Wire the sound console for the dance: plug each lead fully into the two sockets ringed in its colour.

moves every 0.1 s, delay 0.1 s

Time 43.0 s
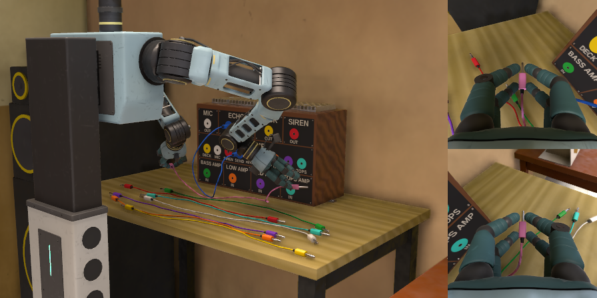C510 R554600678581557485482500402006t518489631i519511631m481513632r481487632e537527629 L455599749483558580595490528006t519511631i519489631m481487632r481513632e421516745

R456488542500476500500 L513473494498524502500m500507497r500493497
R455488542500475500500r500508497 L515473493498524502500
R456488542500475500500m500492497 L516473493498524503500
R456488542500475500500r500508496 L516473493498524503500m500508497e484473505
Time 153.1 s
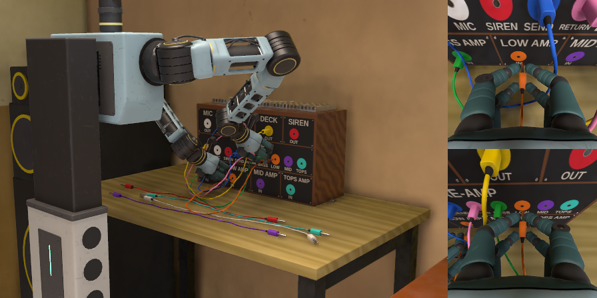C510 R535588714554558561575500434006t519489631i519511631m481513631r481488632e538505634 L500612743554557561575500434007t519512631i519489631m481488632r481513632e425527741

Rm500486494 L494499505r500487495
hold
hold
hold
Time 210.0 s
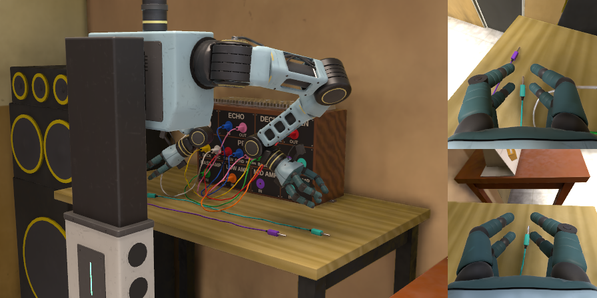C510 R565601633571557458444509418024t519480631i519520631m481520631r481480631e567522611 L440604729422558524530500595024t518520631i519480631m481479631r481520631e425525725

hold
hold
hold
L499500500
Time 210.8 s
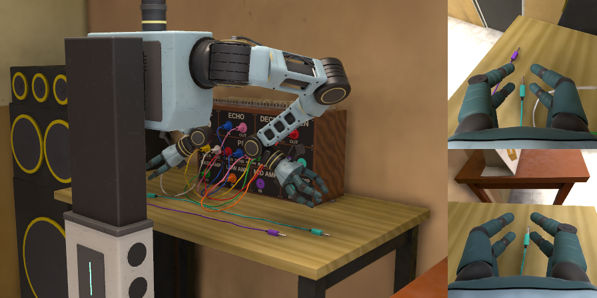C510 R565601632571557458444509418024t519480631i519520631m481520631r481480631e567522611 L441604728422557524530500595024t518520631i519480631m481479631r481520631e425525725

R499516499496505503500 L501513499
R498525499495507504500 L501518499
R499527499494508504500 L501519498500501500500
R499523499496506503500 L501514498
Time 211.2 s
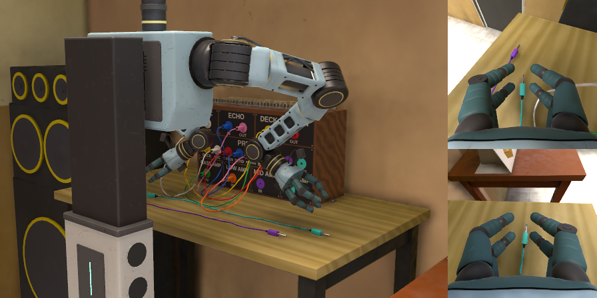C510 R565605632567557453440505420024t519480631i519520631m481520631r481480631e565525612 L441608728422557524530500596024t518520631i519480631m481479631r481520631e426527724

R499514498
R499506498 L500502499
R499502499
hold
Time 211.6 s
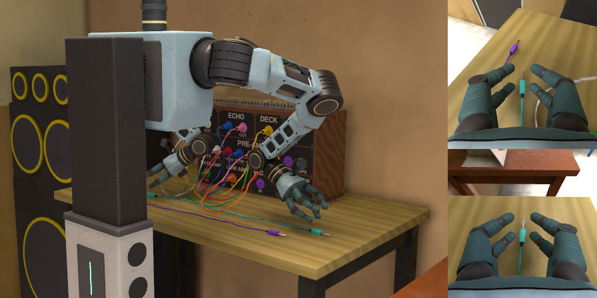C510 R565612632563557447436500423024t519480631i519520631m481520631r481480631e563530614 L441611728422557525530500595024t518520631i519480631m481479631r481520631e428529723

hold
hold
R500505499500502500500 L500505499
R500510499500505500500 L499511499500501500500
R500517500500506500500 L499518499500502500500
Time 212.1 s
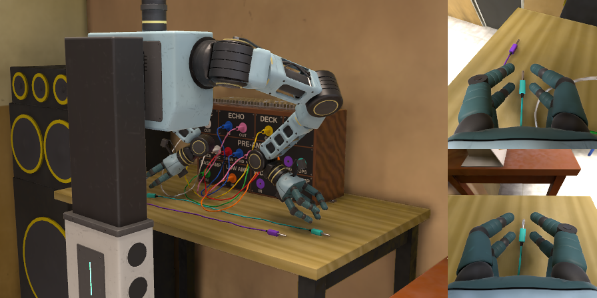C510 R565612632563557447436500423024t519480631i519520631m481520631r481480631e563530614 L441612728422557525530500595024t518520631i519480631m481479631r481520631e428529723

R500521500500507500500 L499521499
R500519500 L500518499
R500513499t500505500i500495500m500495500r500505500 L500513499t500494500i500505500m500505500r500496500
R499507499 L500507499501501499500
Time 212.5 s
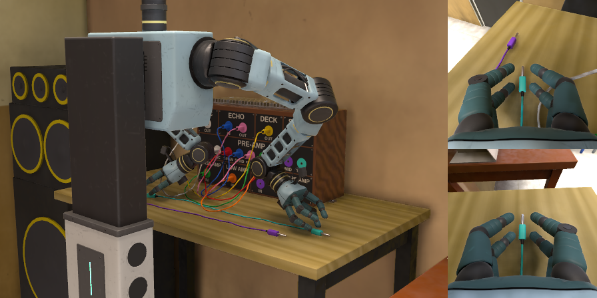C510 R565618632559557443431500428024t519480631i519520631m481520631r481480631e560535615 L441618728422557526532500595024t518520631i519480631m481479631r481520631e430533721

R499504499t500505500i500495500m500495500r500505500 L499504499t500494500i500505500m500505500r500496500
Rt500505500i500495500m500495500r500505500 Lt500494500i500505500m500505500r500496500
Rt500505500i500495500m500495500r500505500 L500501499500500500500t500494500i500505500m500505500r500496500
Rt500505500i500495500m500495500r500505500 Lt500494500i500505500m500505500r500496500
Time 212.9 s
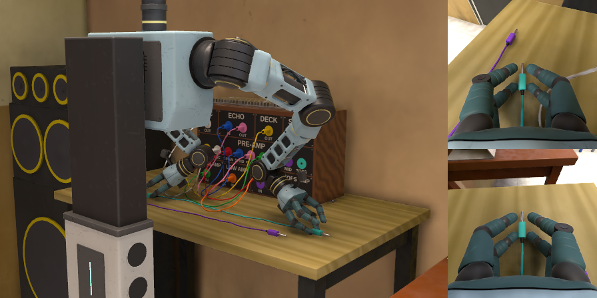C510 R565621632558557442430500429013t519486631i519515631m481515631r481485631e559536616 L441621728423557527533500594011t518513631i519486631m481485631r481516631e431534721

R500499500t500505500i500495500m500499500r500501500 L501499499t500494500i500505500m500501500r500498500
R499495501t500505500i500495500r500500499 L502495498t500494500i500505500m500499500r500501500
R497491503t500498500i500501500m500497499r500502499 L504490497t500504500i500499500m500502500r500497500
R495484505500498500500m500496499r500503499 L507483491501503499500r500496500
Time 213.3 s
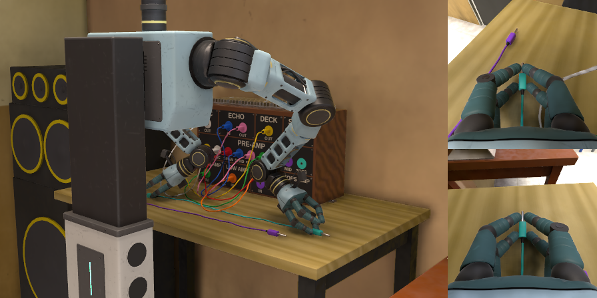C510 R565620632558557442430500429001t519492631i519509631m481514632r481486632e559536616 L442620728423557527533500595000t518506632i519491631m481486632r481515631e431534721

R494480507501494500500r500504499 L508479484501506498500m500503499
R496478507500488500500m500496499 L508477473502511496500m500504499r500496499
R499479507500482500500m500496499r500505499 L507477463503515495500r500496499e502489503
R501481507500478500500m500495498r500505499 L506478456504519493500r500495499e506492501
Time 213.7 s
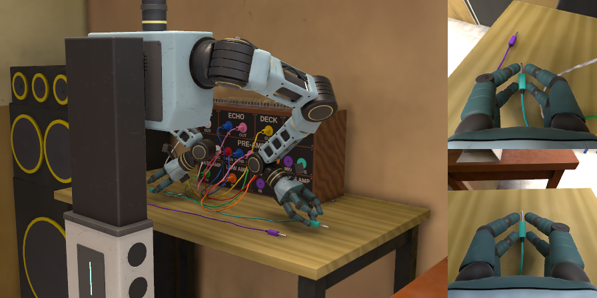C510 R563615635562558446434500424006t519489631i519511631m481513632r481486632e561532616 L444614724426559532538498592006t518511632i519489631m481486632r481514632e430531722

R503481507500476500500r500506499 L505478452504521492500m500505498r500495498e510493500
R503481507500476500500m500494498r500506498 L504479452503522492500r500494498
R503481507500475500500e506476500 L504479452502522492500
R503482508500475500500m500494498r500507498 L504479452502522492500m500506498e528497493
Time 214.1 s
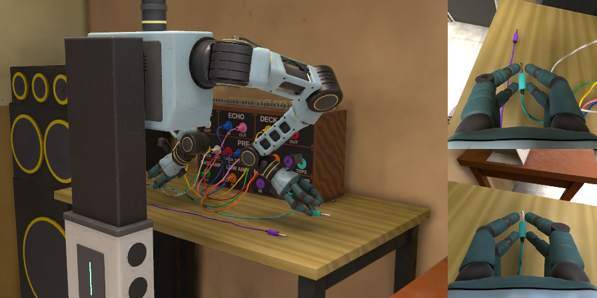C510 R564608638574558465457500410007t519489631i519512631m481513632r481487632e563526616 L447607709442563551559489580006t518511632i519489631m481487632r481513632e432528722

R503482509500475499500 L506479453501522491500r500494498e540492488
R504484511500476499500m500493498r500507498 L510480456501522492500r500493497e550486484
R505486512500476500500m500493497r500507497 L517482461500522494500m500507498e556482477
R506488514500476500500m500492497e506481493 L531485470499523497500e560472470
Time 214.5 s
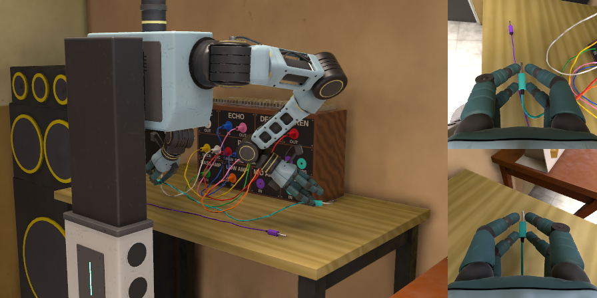C510 R565602642581557488485500401007t519489631i519512631m481513632r481487632e565518615 L450600694464567565576481562006t518511632i519489631m481487632r481513632e444526719

R506489515501475500500r500508497e509487484 L545487478499523500500m500508497r500493497e558463467
R506489516501475500500m500492497r500508497e513493476 L557489485499523502500e547464467
R505489516501475500500r500508496e515497469 L563489488499522502500r500492497
R506488516501475500500m500491497r500509496e515498464 L565490489499522502500m500509497e517484486
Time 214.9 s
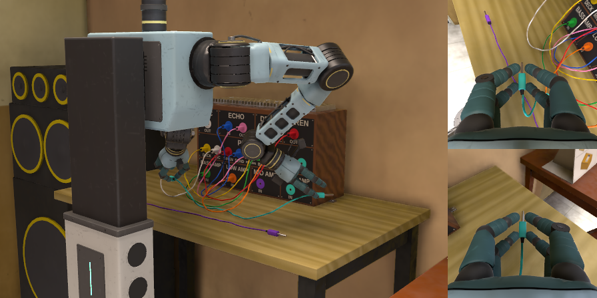C510 R568598648581558512514501401007t519489631i519512631m481513632r481487632e568513611 L464595686485568572590479539006t518511632i519489631m481487632r481513631e464516709

R505488516501475500500e515498460 L566490489499523502500e519482482
R506488516501475500500e513498457 L567490490499523502500
R506488516501475500500m500490496r500509496e511499454 L567491490499524502500m500509496r500491496
R506488516502475500500e509500451 L567490490499524502500m500510496e511489484
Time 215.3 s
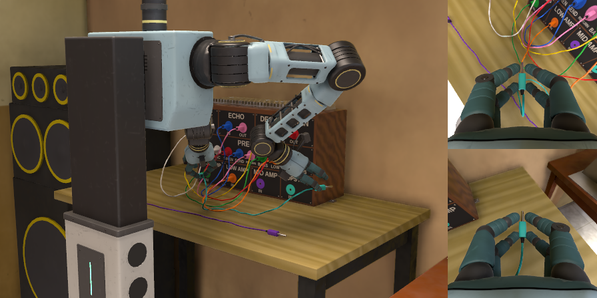C510 R570595654574558535542501409007t519489631i519512631m481513632r481487631e573512599 L487592682501568573597483515006t518511632i519489631m481487632r481513632e471510702

R506488516502475500500r500510496e506501450 L567490490500524502500e509491487
R506488516501476500500m500490496e503502452 L567490490500523502500
R506489515501477500500m500489496e501499458 L567490491500523502500m500510496r500490496
R504491512501482500500r500511496e499498469 L565492494501523501500e505502492
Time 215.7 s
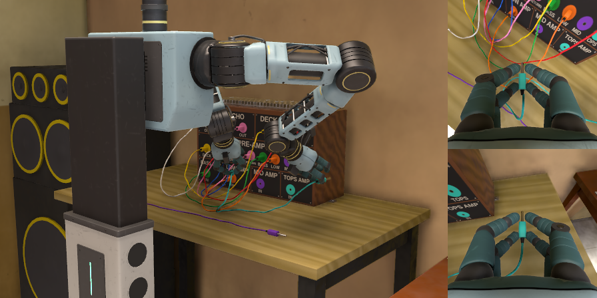C510 R572591660560558555566503425007t519489631i519512631m481513631r481487631e575512583 L510589678518569570598487488006t518511632i519489631m481487632r481513631e475506696

R502494508501487500500 L561495500503522501500m500511496e502513498
R501496504e499498491 L553502513505518501500r500489496e498522504
Rr500512496e500499495 L545509526508515501500e496528506
Rm500488496 L538515536510513500500e496526505
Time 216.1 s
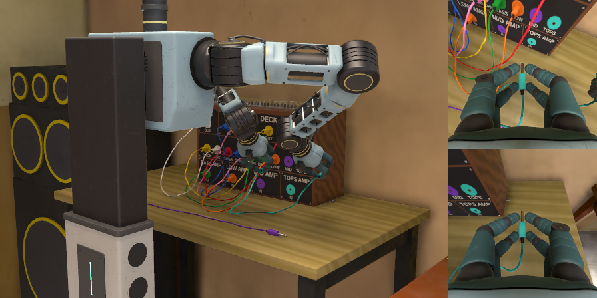C510 R573588664550557565578503438007t519489631i519512631m481513631r481487631e575511575 L532588678533568566593490464006t518511632i519489631m481487631r481513631e477509694

Rm500488495 L533519540512512499500m500512495e493528507
Rr500512495 L527525539511514499500r500488496e493525506
Rr500513495 L521532535508516500500
L513536530505517500500
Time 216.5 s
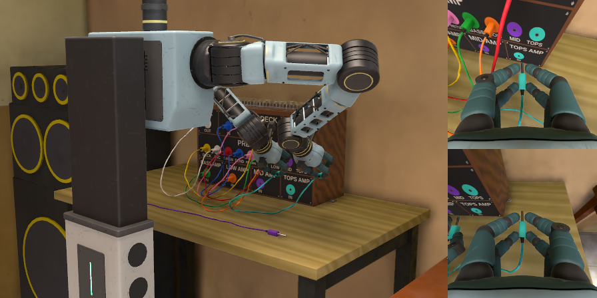C510 R573589664549557566578503438007t519489631i519512631m481512632r481487632e575511574 L545594690542560568587496450006t518511632i519489631m481488631r481513631e475518695

Rm500487495 L504537526503515500500e489521510
L496534523501511500500m500513495r500487495e488520511
L491529520e488517510
Rm500487494r500514494 L490521516500503500500e491514507
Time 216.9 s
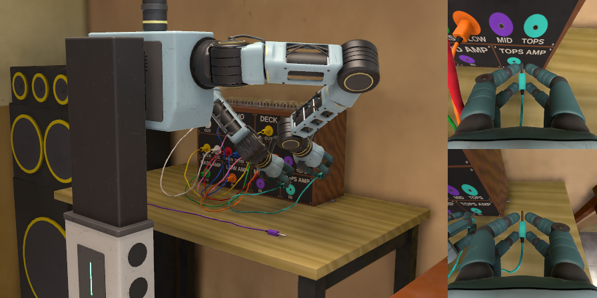C510 R573588664549557566578503438007t519489631i519512631m481512632r481487632e575511574 L549604697552557563577499437006t518511632i519489631m481487631r481513632e472524698

L492515510e492513505
Rm500486494 L495508506m500514494r500487494
Rr500515494
Lr500486494
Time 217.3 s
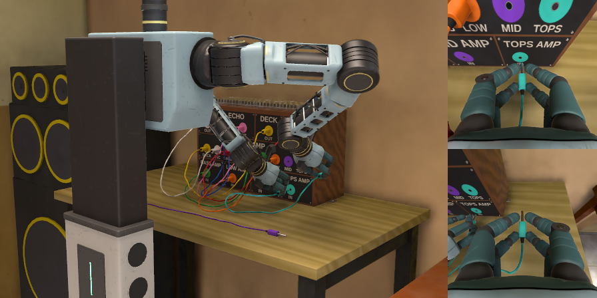C510 R573588664549557565578503438007t519489631i519512631m481512631r481487632e575511574 L547611702554557561575500434006t518511632i519489631m481487631r481512632e469528700

hold
Rr500515493
Lm500515494
Rm500485494r500516493 Lr500486494
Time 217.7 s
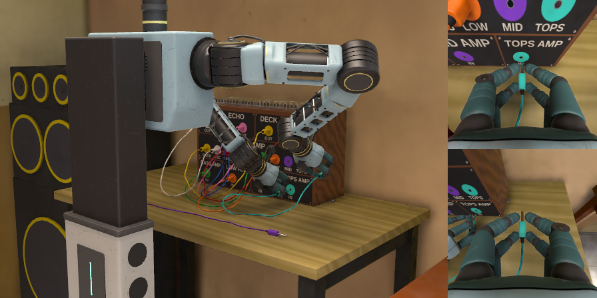C510 R573588664549557565578503438007t519489631i519512631m481512631r481487632e575511574 L547612703554557561575500434006t518511632i519489631m481487631r481512631e469529700

R498499500 L498499500
R498499501m500485493 Lm500515493
L497499501r500485494
Rm500484493r500516493 Lm500516493
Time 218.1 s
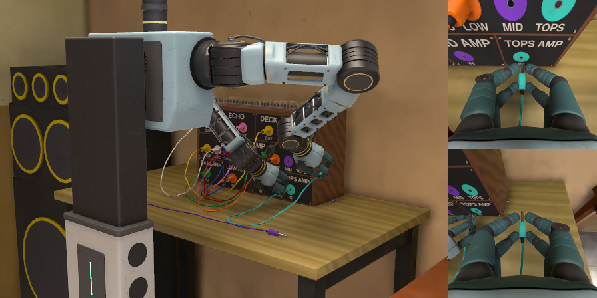C510 R573588664549557566578503438007t519489631i519512631m481513631r481488631e575511574 L547612703554557561575500434006t518511632i519489631m481487631r481512631e469529700

R498499500
hold
L499499499r500484493
Rr500517493 Lm500516493
Rm500483493r500517492 L500499501
L501500503
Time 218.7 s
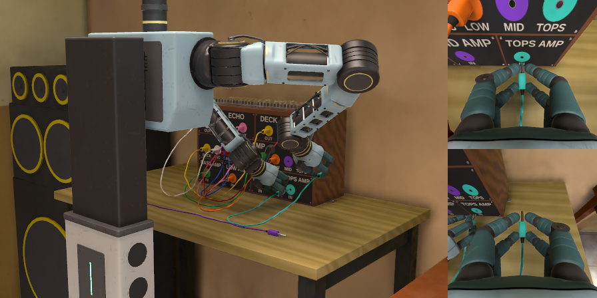C510 R573588664549557565578503438007t519489631i519512631m481512631r481488631e575511574 L547612703554557561575500434006t518511632i519489631m481488631r481512631e469528700

L503500506500501500500m500517493
Rm500483492 L505500508
Rr500518492 L506499509m500517493r500483493
L507499510501501499500m500517492
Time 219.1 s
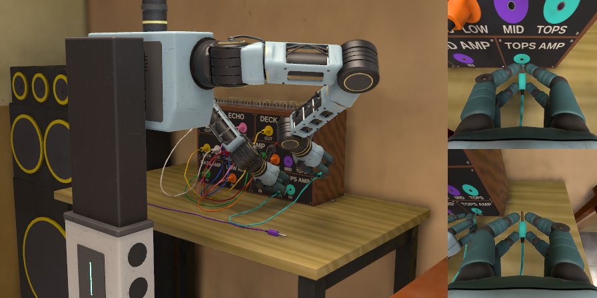C510 R573588664549557565578503438007t519489631i519512631m481512631r481488631e575511574 L548612705555557561574500433006t518511632i519489631m481488631r481512631e469529700

Rm500482492 L507499509503500497500r500483492
L507499509507500494500e496515496
L506499507508500493500m500518492e496518495
L503498507507500494500
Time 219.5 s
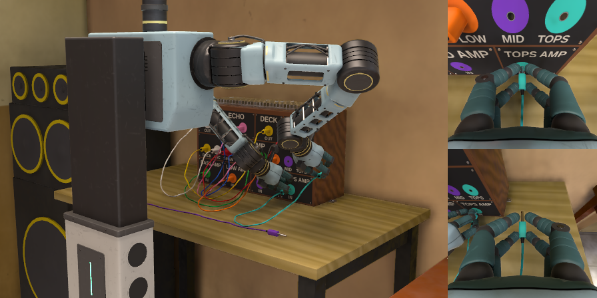C510 R573588664549557565578503438007t519489631i519512631m481512631r481488631e575511574 L551612708556554562574500433006t518511632i519489631m481488631r481512631e469530699

L502499505504500496500r500482492
Rm500481491r500519491
hold
Lm500518492
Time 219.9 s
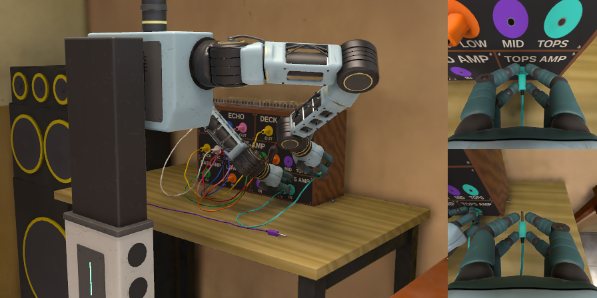C510 R573588664549557566578503438007t519489631i519512631m481512631r481488631e575511574 L552611709559548565574500433006t518511632i519489631m481488631r481512631e468534698

Lm500518492
Lm500518491r500482491
Lt500494500i500506500m500510496r500490496
L500499502m500503499r500497499
Rm500480491r500520491 L499499501t500505500i500494500m500497500r500503500
L499500500501499499500t500511499i500490499m500495499r500505499
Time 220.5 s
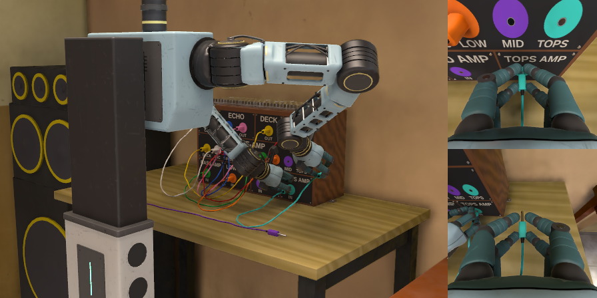C510 R573588664549557566578503438007t519489631i519512631m481512631r481488631e575511574 L552611709559547565574500433000t518507632i519492631m481487631r481513631e468534698

L498501498502499498500t500510499i500490499m500495499r500505499
Rm500480490 L497501497503499497500
Rr500520490 L496500496504499496500m500498500r500501500e498512495
L496500496505499495500e496514495
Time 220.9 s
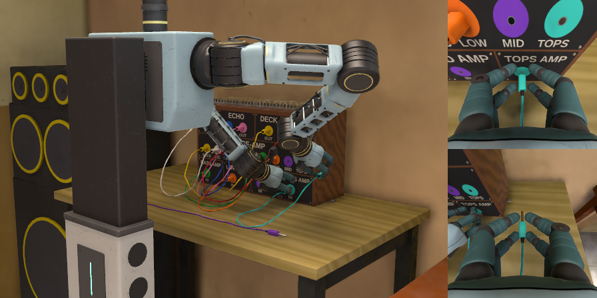C510 R573588664549557565578503438007t519489631i519512631m481512631r481488631e575511574 L552612709559545567575500434018t518518631i519483631m481483631r481518631e469535697

Rm500479490 L495501496506500495500e495515495
Rr500521490 L494501495506500494500e495515495
L492501494506500494500t500496500i500504500m500504500r500496500e495514495
L493500493505500495500e495513496
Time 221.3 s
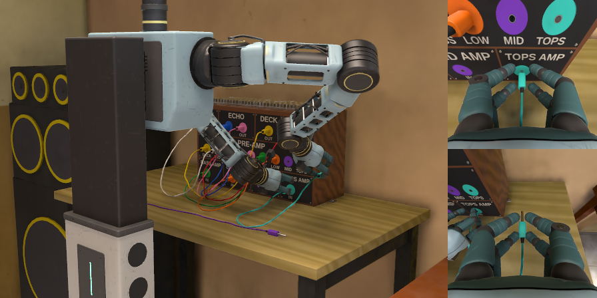C510 R573588664549557566578503438007t519489631i519512631m481512631r481488631e575511574 L551612708561538570575500434020t518518631i519482631m481482631r481518631e467539696

L494500495504500496500t500496500r500496500e495511497
Lt500496500i500504500m500504500r500496500e495509498
Lt500496500i500504500m500504500r500496500
Rm500478489 Lt500496500i500504500r500496500
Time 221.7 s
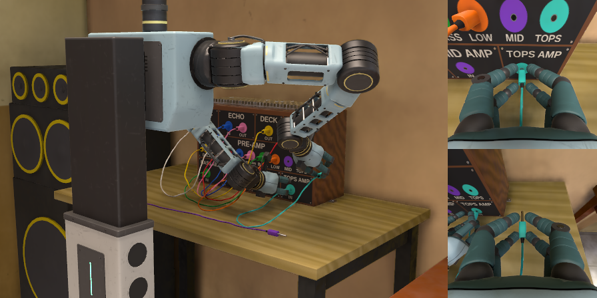C510 R573588664549557565578503438007t519489631i519512631m481512631r481488631e575511574 L549612706563531571575500434011t518513631i519486631m481486631r481513631e465543695

Rr500522489 L499499500t500496500i500504500m500504500r500496500
L500499501t500496500i500504500m500504500r500496500
Lt500496500i500504500r500496500
L500499501t500496500i500504500m500499500r500501500
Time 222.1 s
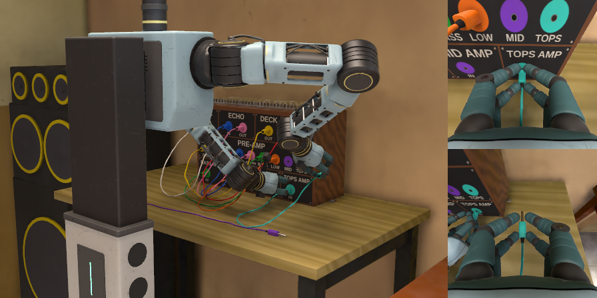C510 R573588664549557566578503438007t519489631i519512631m481512631r481488631e575511575 L549612706563531571575500434002t518508631i519491631m481490631r481510631e465544695

Lt500496500i500504500
Lt500495500i500505500
Lt500494500i500506500
Rm500477489 L499499501i500507499
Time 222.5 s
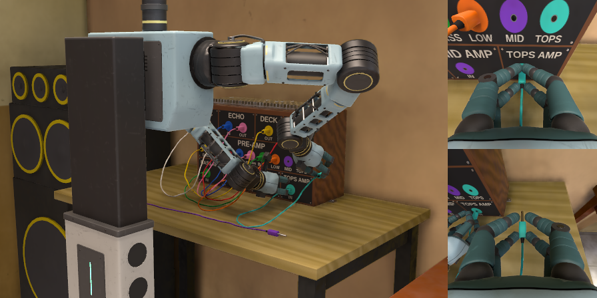C510 R573588664549557565578503438007t519489631i519512631m481512631r481488631e575511575 L549612706563531571575500434000t518505632i519492632m481489631r481510631e465544695

Rr500523489 Lt500495498i500507497m500504499r500496499
Lt500495496i500508495m500505498r500495498
Rm500477488 Lt500493496i500510495m500506498r500494498
Rr500523488 Lt500494497i500509496r500494498
Lt500491497i500513495m500509497r500491497
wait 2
Lt500491496i500514494m500509496r500490496
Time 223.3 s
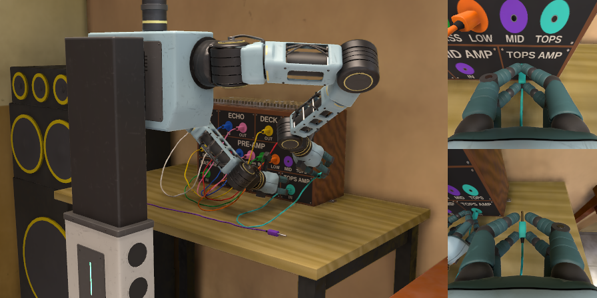C510 R573588664549557565578503438007t519489631i519512631m481512631r481488631e575511575 L549612706563531571575500434000t518503632i519492633m481491631r481509631e465544695

Rr500524488 Lt500490495i500516493m500511496r500489495
Rm500476488 Li500517492m500512495r500488495
Lt500489494i500518491m500513494r500487494
Lt500488493i500519490m500514493r500485493
Rm500476487r500524487 Lt500487494i500520490m500515493r500484493
Lt500487493i500522489m500516492r500483492
Lt500486493i500523488m500517492r500482491
Lt500485492i500524487m500519491r500481490
Lt500484491i500525486m500520490r500480489
Rr500525487 Lt500483491i500526485m500521489r500479489
Rm500475487 Lt500483490i500527484m500522488r500478488
Lt500482490i500528483m500523487r500477487
Lt500481489i500529482m500524486r500476486
Li500530481m500525486r500475485
Lt501480488i500531480m500526484r500474484
Lt501479487i500532479m500527483r500473483
Rm500475486r500525486 Li500533478m500528483r500472482
Lt500478486i500534476m500529481r500471481
Li500535475m500530480r500470480
Rm500474486r500526486 Lt500477485i500536474m500531479r500469479
hold
Lt500484490i500528482m500524486r500476486
Lt500498497i500510494m500509496r500491496
Lt500508499i500497498m500498500r500503500
Lt500508500i500495499m500496501r500504501
Lr500504501
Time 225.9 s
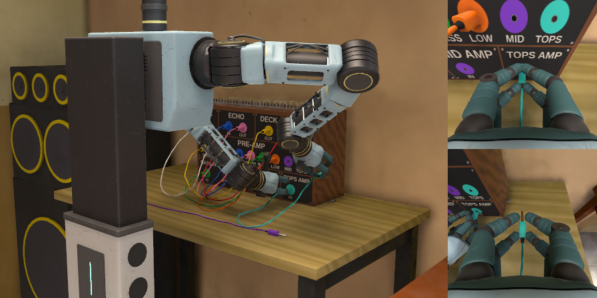C510 R573588664549557566578503438007t519489631i519512631m481512631r481488631e575511575 L549612706563531571575500434000t519506631i519493631m481491631r481509631e465544695

Lm500497501
Lr500503500
Lt500495500i500505500m500499500r500501500
Li500505500m500501500r500499500
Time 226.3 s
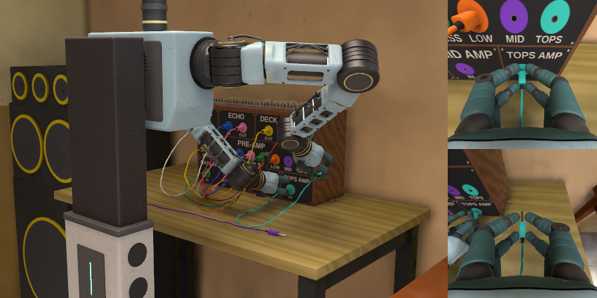C510 R573588664549557565578503438007t519489631i519512631m481512631r481488631e575511575 L550612707563531571575500434007t519511631i519489631m481487631r481513631e465544695

Rm500473485r500527485 Lt500495500i500505500r500499500
Lt500499500i500501500r500499500
Lt500495497i500508496m500509496r500491496
L500499500
L500499501t500495498i500508497m500510497r500491497
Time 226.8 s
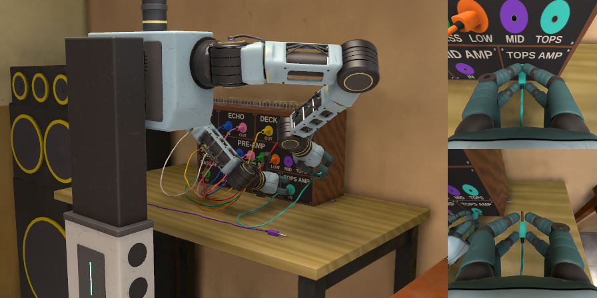C510 R573588664549557565578503438007t519489631i519512631m481512631r481488631e575511575 L550612707563531571575500434000t519506631i519493631m481488631r481511631e465544695

hold
Li500507497m500507498
Lm500507497
hold
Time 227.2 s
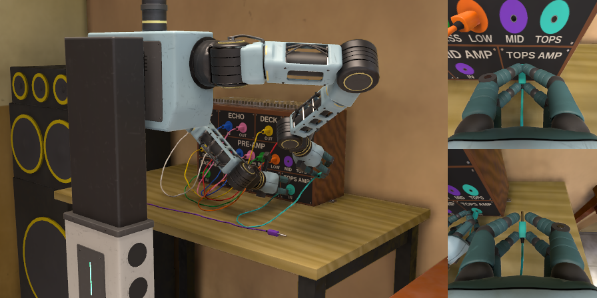C510 R573588664549557566578503438007t519489631i519512631m481512631r481488631e575511575 L550612706563531571575500434000t519506631i519494631m481491631r481509630e465544695

hold
Rr500528485 L500500502503500498500
Rm500472485 L500500502505500496500
L501500503506500494500e499512490
L503500505506500494500
Rr500528484 L505500508505500496500e497512491
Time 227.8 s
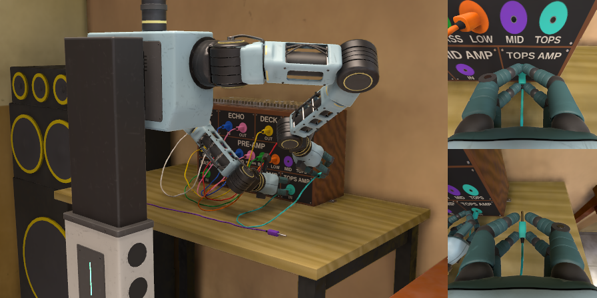C510 R573588664549557566578503438007t519489631i519512631m481512631r481488631e575511575 L550612706564526572575500434000t519506631i519494631m481491630r481509630e465546693

Rm500472484 L506499510e497509494
L507499512
L507499512
L506499511
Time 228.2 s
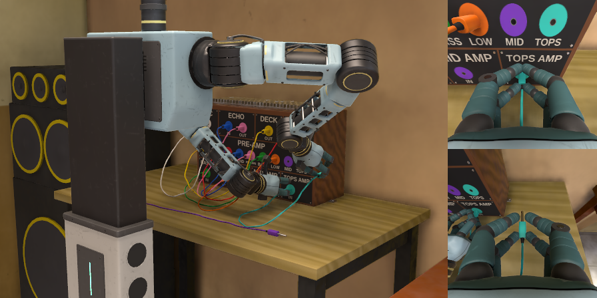C510 R573588664549557566578503438007t519489631i519512631m481512631r481488631e575511575 L551612708564522573575500434000t519506631i519494631m481490630r481509630e464549691

L506498510
hold
Rr500529484
Rm500471484
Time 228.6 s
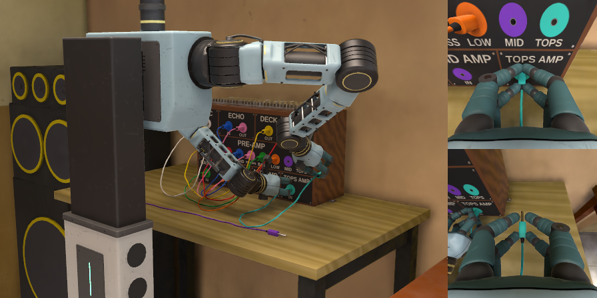C510 R572588663550557566578503438007t519489631i519512631m481512631r481488631e575511575 L551612709565522573575500434000t519506631i519494631m481490630r481508629e464549691

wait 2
L504498508t500497499i500506498m500506499r500496499
L502498506t500504499i500498499m500499500r500502500
Rm500471483r500529483 L500498504t500511500i500489500m500493501r500509501
L498498501t500513501i500486501m500490502r500511502
L497499500t500510501i500489501m500489502r500512502
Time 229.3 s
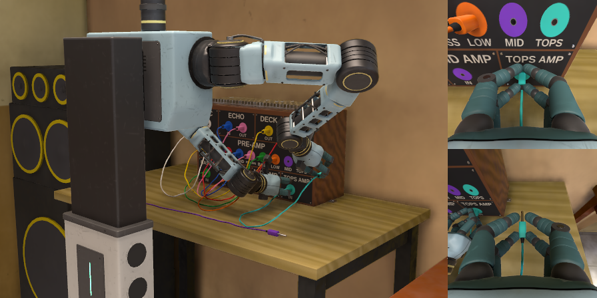C510 R573588664549557566578503438007t519489631i519512631m481512631r481488631e575511575 L551612709564522573575500434002t519510630i519491630m481489629r481510629e464549691

L495499497i500494500r500509501
R497498499500500500500 L494497494499500500500m500497501r500503501
L492494492497500502500m500499500
L488489487493499506500i500499500m500501500r500498500
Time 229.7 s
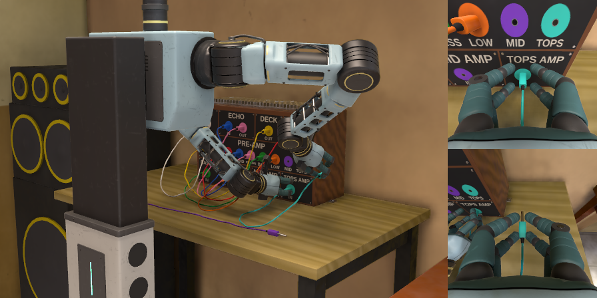C510 R573588664549557565578503438007t519489631i519512631m481512631r481488631e575511575 L551612709564521573575500434023t519520631i519481631m481479631r481522631e464549692

Rm500470483 L482483481489498509500
R497498501r500530483 L474476471487497508500
R492495502 L467472463488495506500
R480487507 L461469457489493504500
